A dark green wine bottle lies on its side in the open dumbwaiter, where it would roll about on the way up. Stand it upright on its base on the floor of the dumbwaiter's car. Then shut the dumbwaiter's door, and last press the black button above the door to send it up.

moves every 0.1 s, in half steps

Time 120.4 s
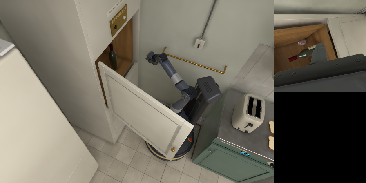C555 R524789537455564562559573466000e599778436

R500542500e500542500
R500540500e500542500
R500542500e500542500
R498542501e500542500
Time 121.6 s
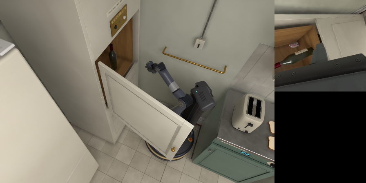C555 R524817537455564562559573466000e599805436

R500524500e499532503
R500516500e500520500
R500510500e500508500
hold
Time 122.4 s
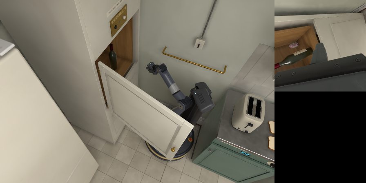C555 R528818536453564561556575465000e600810433

R557458469494500521500
R567450460493500523500
R571444452493502525500
R569440446493504525500
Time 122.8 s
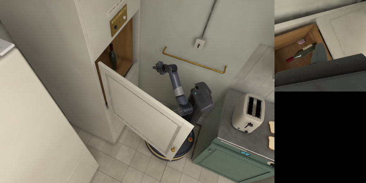C555 R541809529444559558544581461000e598813421

R563438440495504525500
R551438431497506524500
R536438423499510523500
R519442416500512519500
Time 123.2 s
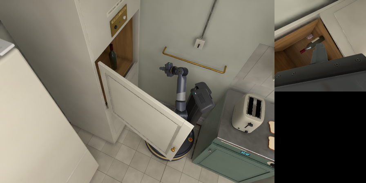C555 R554795515436549559526586457000e587817410

R507446410500512515500
R493452406501514510500
R485458406502514508500e480532452
R483460400502514508500
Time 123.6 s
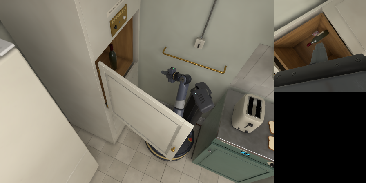C555 R555782492438541567511589456000e580823399

R481466401504514507500
R483474400507514508500
R490478396507512510500
R496482396506510511500
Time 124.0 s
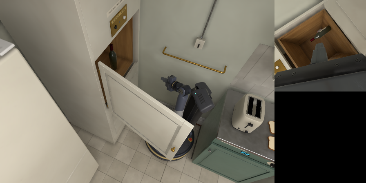C555 R552775469443534575501592460000e578832389

R504486396507510510500
R511488398508508512500
R517492396508506512500
R524496398509506514500
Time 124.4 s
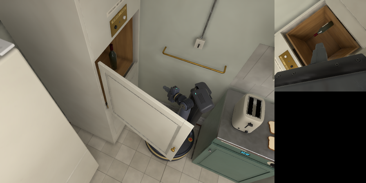C555 R554773446445524580490593465000e585841379

R528498397511506513500
R532500397511504513500
R534504403511504513500
R538508404511504515500
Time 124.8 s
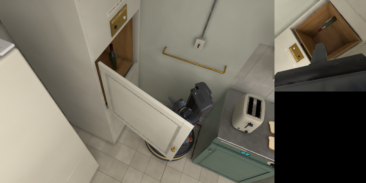C555 R562773423446511583479594473000e594851371

R541508405511502515500
R544510406511502515500
R545514404512502517500
R545518404514502517500
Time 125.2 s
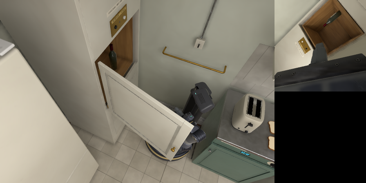C555 R572775401447497585467593482000e601860366

R544520408514500517500
R543522404514500519500
R539524406514500519500
R535528407514502519500
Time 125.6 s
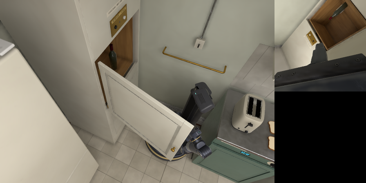C555 R582780380449481584454588492000e606870363

R535530405517502520500
R528534403517502522500
R520536405517502522500
R509542403518502524500
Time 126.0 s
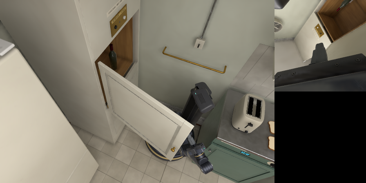C555 R588787359455462581440580504000e606878361

R499544406519502526500
R489546407519504527500
R481546409520504529500
R469548415520504529500
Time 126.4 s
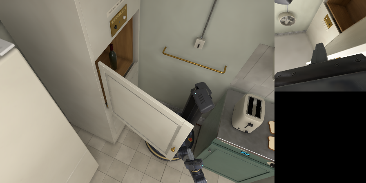C555 R587797338467443575425564516000e600886358

R458550421520506531500
R446548435519506532500
R437544449517506532500
R429538468513508534500
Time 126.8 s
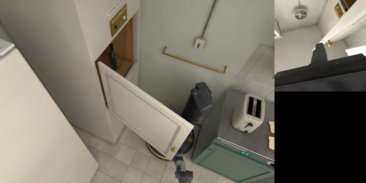C555 R577808322486427567413542527000e588892357

R419530484511510534500
R415518508507510536500
R411506531503510537500
R415494550499510536500
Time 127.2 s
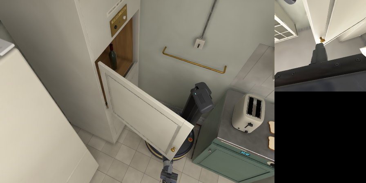C555 R558813322511423563408515536000e569896359

R422486565496510535500
R431480579496510533500
R440478582495508529500
R451480583493506525500
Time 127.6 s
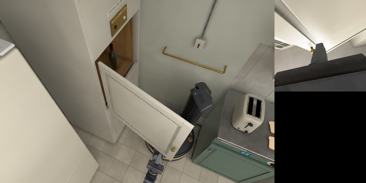C555 R542809337534431563410494542000e552896365

R465480574495506523500
R472484564495504518500
R480486550496502514500
R490492528498502507500
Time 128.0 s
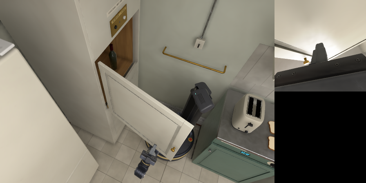C555 R536806350545438564412483545000e543895370

hold
hold
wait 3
R503498503
R504496505
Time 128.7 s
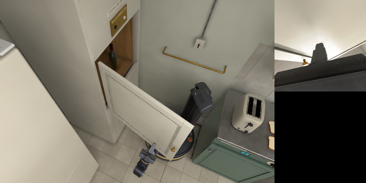C555 R535806352547439564413482546000e543895370

hold
hold
hold
R514498517492496502500
R527496533485492505500
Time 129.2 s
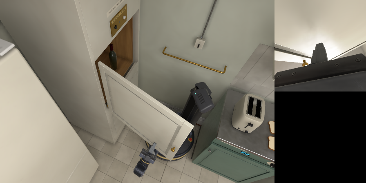C555 R536805353546441566413482546000e543895370

R539494544481490506500
R544494553477488507500
R553494567473484509500
R556496577470482510500
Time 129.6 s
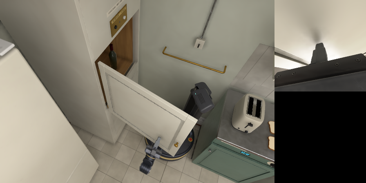C555 R545805364542455579409485540000e547895367

R556498583470482510500
R553500586470482510500
R550502589470480510500
R546502592468480510500
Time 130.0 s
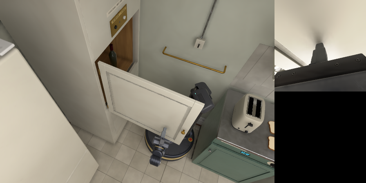C555 R556805383532477592405487530000e554894364

R543502595470480510500
R539502597473478509500
R532502595477478507500
R527502590481480506500
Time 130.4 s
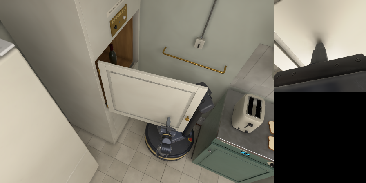C555 R564806404517499598402486517000e560890362

R522500583485482505500
R517500572487484504500
R512500563491486505500
R509500556493488504500
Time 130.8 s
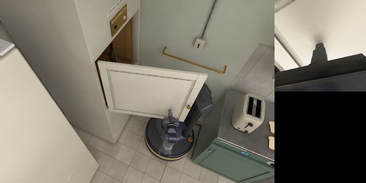C555 R568806418506508599402484507000e565886361

R508500546495490504500
R504498539495492504500
R502498531496492501500
R500500525496494501500
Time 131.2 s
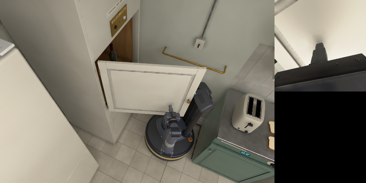C555 R569806428498513599402481500000e568883361

R497500522499496503500
R495500525499496503500
R491500526498494501500
R490500528496494501500
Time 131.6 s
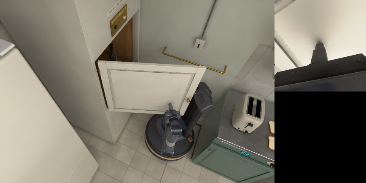C555 R569806432495514599402480498000e569882361

R491500530496494501500
R489500533497492503500
R490500535499492503500
R491500532498492501500
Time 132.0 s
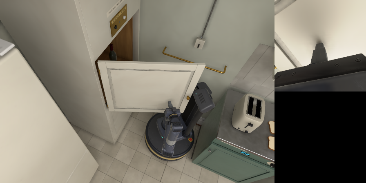C555 R568806437490515598403478494000e569880361

R493500536496490501500
R496500545497488503500
R502500558496486506500
R501500575494482506500
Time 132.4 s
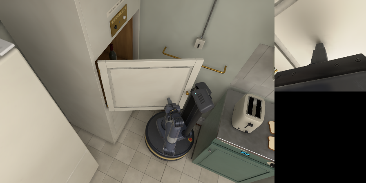C555 R567806446482518597404476487000e572876362

R499500595494476508500
R497498604497474509500
R490498608497474509500
R480500607494474508500
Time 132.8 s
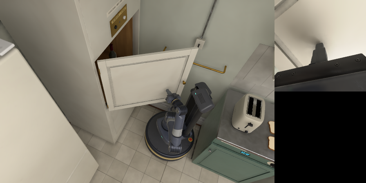C555 R566806468463520591410469470000e583863365

R472500603496474508500
R466498605497474509500
R463498600496476508500
R458498599496476506500
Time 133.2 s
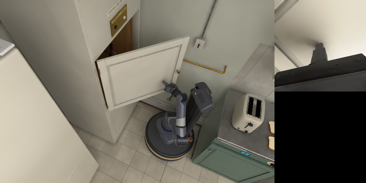C555 R558806490446520581419463455000e592846375

R452498599496478506500
R447498597496480506500
R441500592497480505500
R439498591497482505500
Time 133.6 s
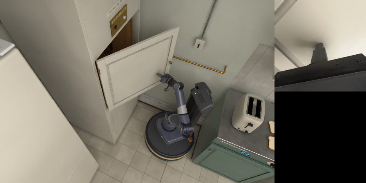C555 R547806511433521571428458444000e601828393

R438498587497484505500
R433498586497486505500
R431498579497488505500
R429498573499488504500
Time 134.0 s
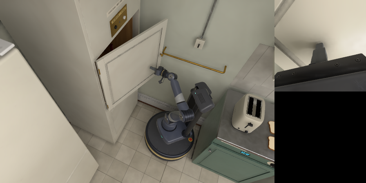C555 R532806529425520563436454438000e601816414

R431498566501490502500
R433498559499494503500
R437498552499496504500
R441498546
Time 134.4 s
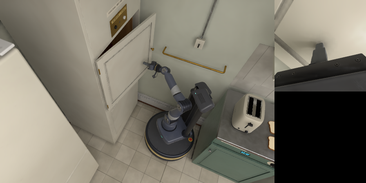C555 R519806541421520559440453435000e597810432

R447498538501498504500
R450498533
R456500527501498502500
R463498522501498502500
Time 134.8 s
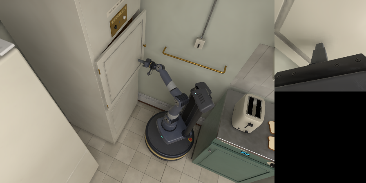C555 R506806550420518557442452434000e593809442

R470498518
R477500514501500502500
R485500507
hold
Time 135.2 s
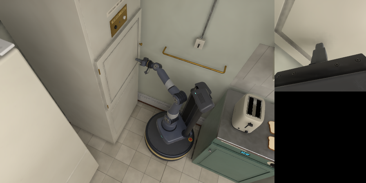C555 R501806553420517557443451434000e591809447

hold
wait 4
R499500498
hold
hold
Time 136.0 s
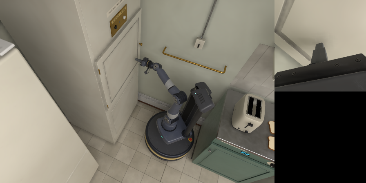C555 R500806552419517557443451434000e591809447

hold
R518502492
R532498481
R519472469506498500500
R496446461513496500500
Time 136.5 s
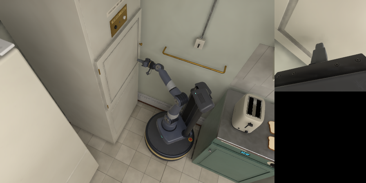C555 R504804549419515557444452433000e593809442

R481426454515496500500
R475416447516496499500
R473410441519494500500
R475412441520494502500
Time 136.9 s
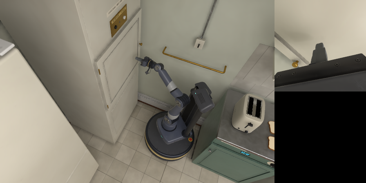C555 R500789539418510556446460426000e596809440

R474412439520494502500
R474412437521494502500
R475414436521494502500
R475416436520494502500
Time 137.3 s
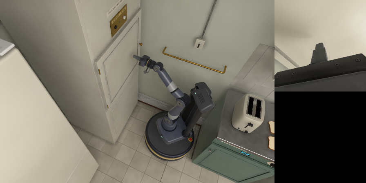C555 R494767524415499552450473418000e597809441

R475414436522494503500
R474418437523494505500
R469420434523494505500
R464422434525494505500
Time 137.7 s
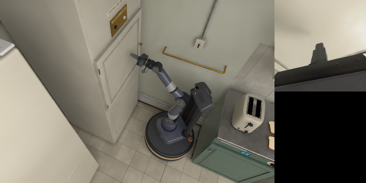C555 R488749509413488548454486412000e595809445

R461432443523494505500
R457444451521496506500
R457460463516496505500
R462472474512498505500
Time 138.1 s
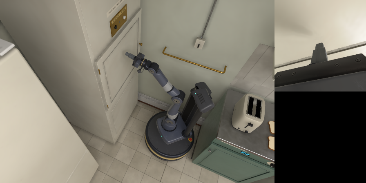C555 R479737498412478542457498410000e587809449

R477486488
R492496496503498501500
hold
hold
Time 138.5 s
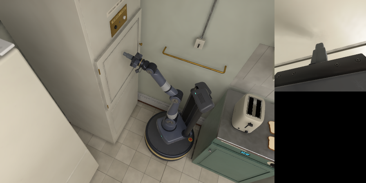C555 R477735496412476541458500409000e584809450

hold
R500494500e500494500
R500484500e500484500
R500474500e500472500
